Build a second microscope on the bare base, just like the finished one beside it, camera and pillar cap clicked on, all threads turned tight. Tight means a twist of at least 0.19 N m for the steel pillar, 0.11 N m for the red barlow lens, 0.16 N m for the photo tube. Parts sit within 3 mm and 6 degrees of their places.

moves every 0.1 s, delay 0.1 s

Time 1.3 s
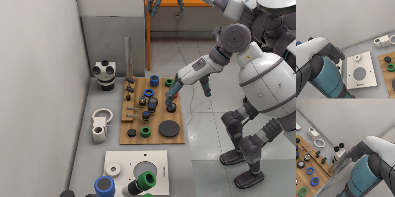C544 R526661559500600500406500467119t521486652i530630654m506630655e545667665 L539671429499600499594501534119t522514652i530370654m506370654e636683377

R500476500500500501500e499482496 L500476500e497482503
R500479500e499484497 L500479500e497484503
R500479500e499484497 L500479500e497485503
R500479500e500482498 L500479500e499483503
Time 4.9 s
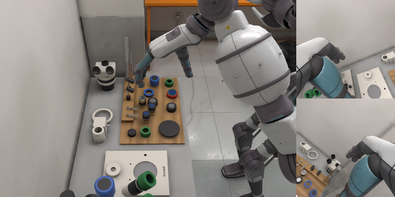C544 R523628544500600500401500484119t521486652i530630654m506630655e562638641 L515638413500600499598500517119t522514652i530370654m506370654e601656353

B517539474
B517538475
B516536476
B516534478
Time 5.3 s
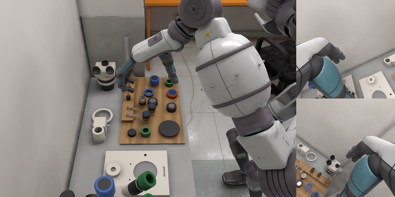C544 R521628538500600500400500491119t521486652i530630654m506630655e567638632 L504638408500600500599500510119t522514652i530370654m506370654e585656342

B514532479
B513529481
B511525483
B510521486
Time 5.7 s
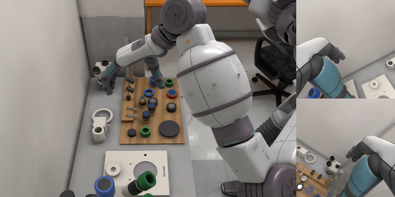C544 R520628533500600500400500496119t521486652i530630654m506630655e571638625 L494638404500600500600500505119t522514652i530370654m506370654e572656334

B508517489
B506513491
B504509494
B502505497
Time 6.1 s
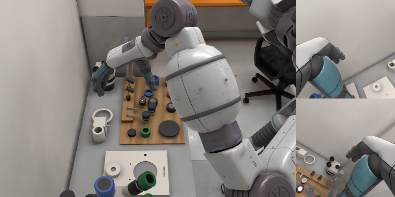C544 R519628531500600500400500499119t521486652i530630654m506630655e572638621 L490638403500600500600500502119t522514652i530370654m506370654e566656330

hold
hold
hold
hold
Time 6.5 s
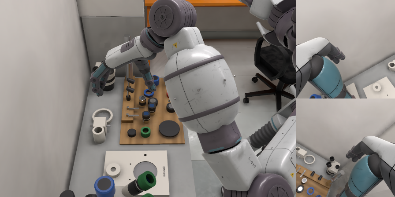C544 R519628531500600500400500499119t521486652i530630654m506630655e572638621 L490638403500600500600500502119t522514652i530370654m506370654e566656330

hold
hold
hold
hold
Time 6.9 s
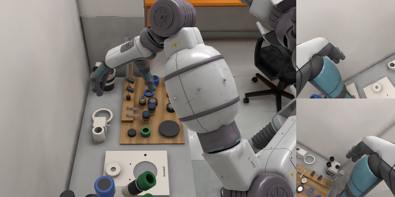C544 R519628531500600500400500499119t521486652i530630654m506630655e572638621 L490638403500600500600500502119t522514652i530370654m506370654e566656330

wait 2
Ri501500500
Ri502500500m501500500
Ri503500500m502500500
Rm503500500
hold
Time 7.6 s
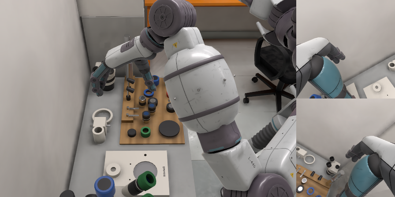C544 R519628531500600500400500499119t521486652i532629654m507630655e572638621 L490638403500600500600500502119t522514652i530370654m506370654e566656330

hold
Ri501500500
hold
R500502497500499500500t500502501i500495501m500498500
R501507489500496500500t500504501i500494501m500495500e502496501
R501516479500493500500t500505501e504492502
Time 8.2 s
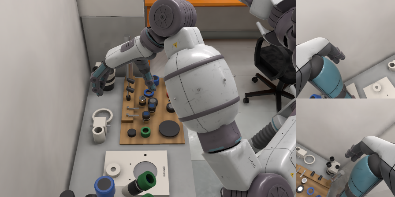C544 R519628530500600500400500498119t521487652i533626654m509629654e572638621 L490638403500600500600500502119t522514652i530370654m506370654e566656330

R500529470500488500500t500505501m500495500e505493502
R498542463500485499500t500506501i500498500m500499500e497507499
R496549461500483499500t500499500i500501500e490517494
R494553461500482499500t500500501i500501500m500499500e487525493
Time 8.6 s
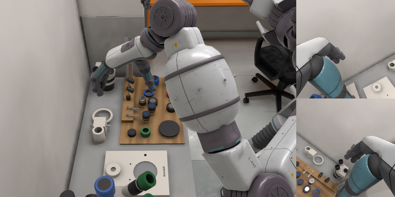C544 R519641517501600501402501481110t521493653i533622655m509625654e571639620 L490638403500600500600500502119t522514652i530370654m506370654e566656330

R495554462500481499500t500505502i500497501m500495501e487528492
R496554463499481499500t500514503i500492502m500491501e487529490
R498555463499481499500t500518503i500490502m500490500e488531491
R500556464499481499500t500493498i500504499m500503499e488532489
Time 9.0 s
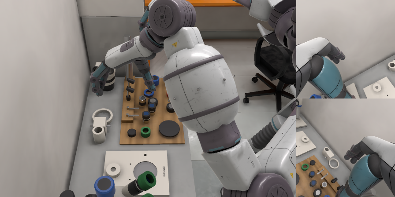C544 R517663502503600502410503456098t522501656i534618656m509618655e565650616 L490638403500600499600500502119t522514652i530370654m506370654e566656330

R501556464499482500500t500489497i500506498e489532488
R502557465499483500500i500507498e490533488
R504558467499483500500e492533488
R506558469498484500500
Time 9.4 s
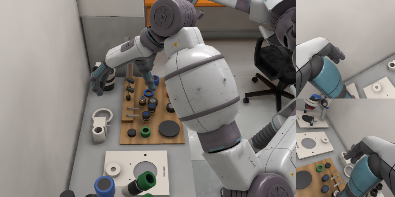C544 R518686487503600502425504434109t521494653i534623655m509623654e560663610 L490638403500600499600500502119t522514652i530370654m506370654e566656330

R509558470498485501500
R511559472499486501500
R512560474499487501500
R512561477499489501500
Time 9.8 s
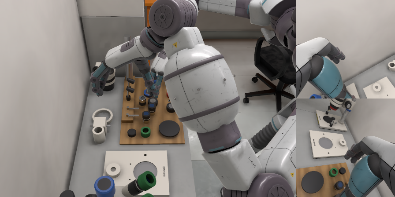C544 R521710475502600502440503420110t521493653i534623655m509623654e559677605 L490638403500600499600500502119t522514652i530370654m506370654e566656330

R513562480499491501500
R513561484499493501500
R511557488e508529495
R508550493499499501500
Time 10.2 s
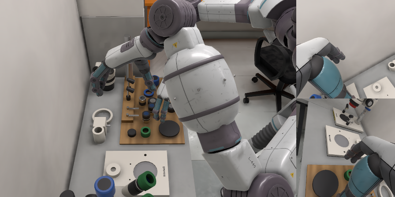C544 R527735467501600501450501413110t521493653i534623655m509623654e561691601 L490638403500600500600500502119t522514652i530370654m506370654e566656330

R504538497
R502525499
R500512500
hold
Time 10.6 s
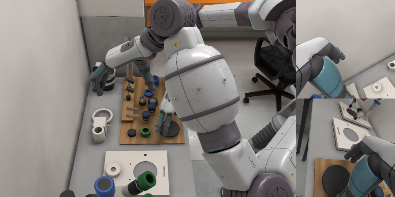C544 R528749466500600500451500413110t521493653i534623655m509623654e563696601 L490638403500600500600500502119t522514652i530370654m506370654e566656330

R500500500
hold
R500502500
R500509499
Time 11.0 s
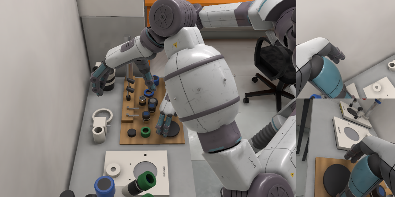C544 R528750466500600500451500413110t521493653i534623655m509623654e564697601 L490638403500600500600500502119t522514652i530370654m506370654e566656330

R500515499
R500516499
R500513499
hold
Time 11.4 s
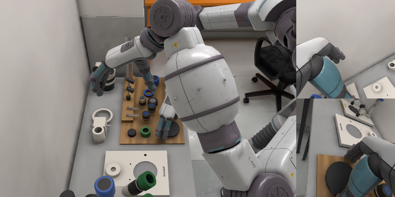C544 R528755466500600500451500413110t521493653i534623655m509623654e565699600 L490638403500600500600500502119t522514652i530370654m506370654e566656330

R500502500
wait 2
Rt500503500i500497500m500497500
Rt500505500i500495500m500494500
Rt500505500i500495500
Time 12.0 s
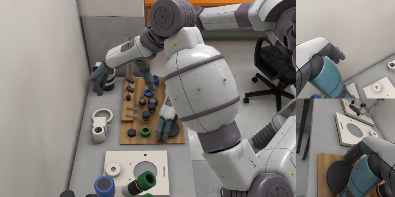C544 R528756466500600500451500413107t522495653i534621655m509622654e565700600 L490638403500600500600500502119t522514652i530370654m506370654e566656330

Rt500505500i500495500m500495500
Rt500505500i500495500m500495500
Rt500505500i500495500m500495500
Rt500504500i500495500m500495500
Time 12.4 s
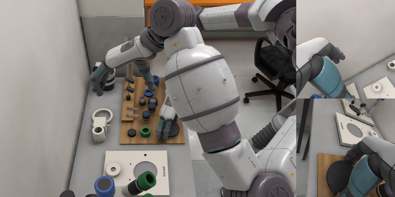C544 R528756466500600500451500413093t522501653i533615655m509615654e565700600 L490638403500600500600500502119t522514652i530370654m506370654e566656330

Rt499500500i500499500m500495500
Rm500499500
Rt500506500i500497500m500498500
Rt501514501i500494501m500496500
Rt501519501i500491501m500493500
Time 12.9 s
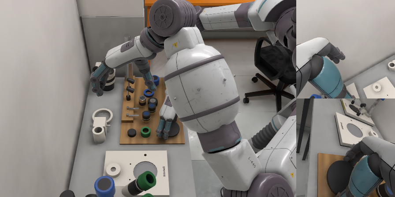C544 R528756466500600500451500413089t521503653i534613654m509612654e565700600 L490638403500600500600500502119t522514652i530370654m506370654e566656330

Rm500492500
Rt501517500i499490500m500491499
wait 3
R500492499
R499484497
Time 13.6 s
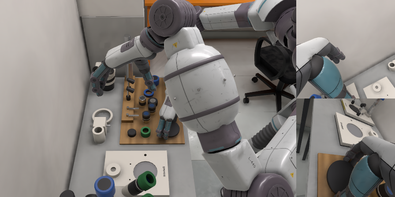C544 R528756466500600500451500413088t522504653i534612655m509611654e565699600 L490638403500600500600500502119t522514652i530370654m506370654e566656330

R495482487
R491486475
R485491460501500501500
R480493449
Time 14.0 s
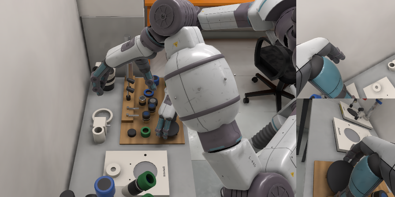C544 R526749459500600500450500413088t522503653i534612655m509611654e557699591 L490638403500600499600500502119t522514652i530370654m506370654e566656330

R478496444
R477496443
R476496445
R474496446
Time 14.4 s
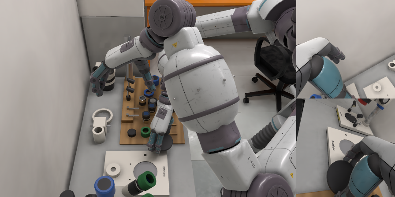C544 R516748436500600501451501413088t522503653i534612655m509611654e544701568 L490638403500600499600500502119t522514652i530370654m506370654e566656330

R472495449
R472497453499500501500
R477502463
R483508475
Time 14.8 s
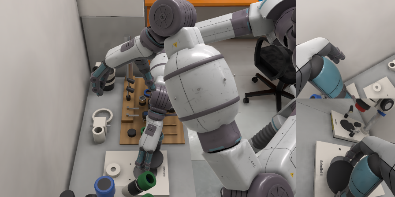C544 R505747416500600501451501413088t522503653i534612655m509611654e537699548 L490638403500600499600500502119t522514652i530370654m506370654e566656330

R491512489
R496514497
R499509501
R500504501
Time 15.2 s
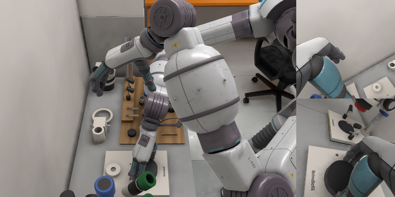C544 R502752411499600501450501413088t522503653i534612655m509611654e538701545 L490638403500600499600500502119t522514652i530370654m506370654e566656330

hold
hold
R500500499499500499500
R500501499
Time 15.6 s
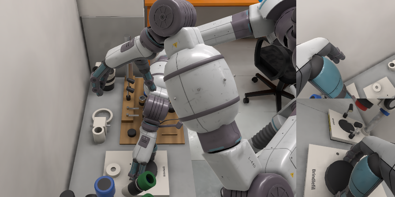C544 R502752411499600501450500413088t522503653i534612655m509611654e538701545 L490638403500600500600500502119t522514652i530370654m506370654e566656330

R500502499
R500503499
R500504500
R500504500
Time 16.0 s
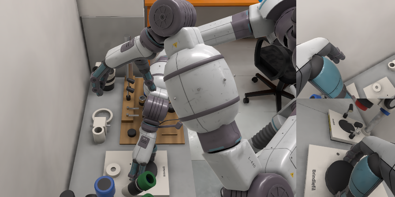C544 R502753410500600500450500413088t522503653i534612655m509611654e538702545 L490638403500600500600500502119t522514652i530370654m506370654e566656330

hold
hold
hold
Rt500509500i499496500m500496500
Rt500499500i500499500m500499500
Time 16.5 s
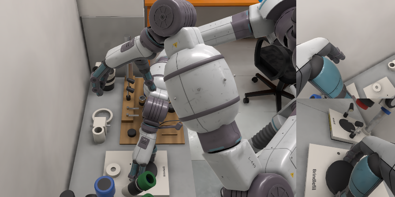C544 R502754410500600500450500413088t522503653i534612654m509611654e538702545 L490638403500600500600500502119t522514652i530370654m506370654e566656330

Ri500501500m500501500
hold
Rt500501500i500502500m500502500
Rt500499500
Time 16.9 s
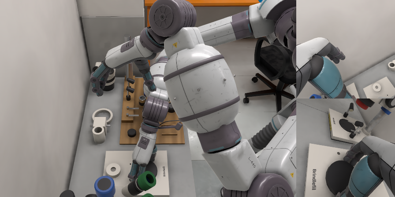C544 R502754410500600500450500413092t522501653i534613654m509612654e538702545 L490638403500600500600500502119t522514652i530370654m506370654e566656330

Rt500496500i500506500m500506500
Rt500492500i500508500m500509500
Rt500492500i500508500m500509500
Rt500496500
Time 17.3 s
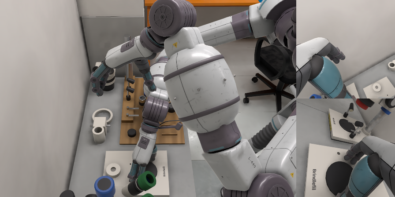C544 R502754411500600500450500413107t522494653i534622654m509620654e538702545 L490638403500600500600500502119t522514652i530370654m506370654e566656330

Rt500499500m500504500
hold
hold
Rm501501500
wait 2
R500493500
R500487500
